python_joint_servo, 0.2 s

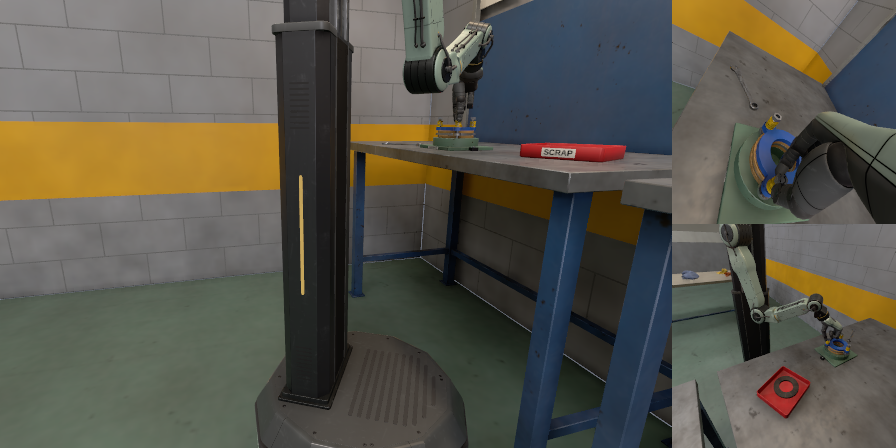R joints -66 11 109 16 -86 -23, 230 512 972, 0 0 -100, -5 100 0, 1, tips 18 41 148, 24 70 150, 8 52 86, -13 48 76. Torso joints 746. Base. Camera 151 -891 942, -24 94 -26, 97 25 1
arm.servo_j([-1.146, 0.184, 1.899, 0.280, -1.497, -0.405])
arm.gripper.move(0.001)
arm.move_thumb(0.018, 0.041, 0.148)
arm.move_index(0.024, 0.070, 0.150)
arm.move_middle(0.008, 0.052, 0.086)
arm.move_ring(-0.013, 0.048, 0.076)
torso.move(0.746)
base.move(0.000, 0.000, 0.000)

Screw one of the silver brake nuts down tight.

arm.servo_j([-1.229, 0.144, 1.950, 0.046, -1.448, -0.069])
arm.gripper.move(0.000)
arm.move_thumb(0.024, 0.076, 0.132)
arm.move_index(0.029, 0.033, 0.130)
arm.move_middle(0.008, 0.052, 0.082)
arm.move_ring(-0.013, 0.048, 0.074)
base.move(0.000, 0.000, -0.001)
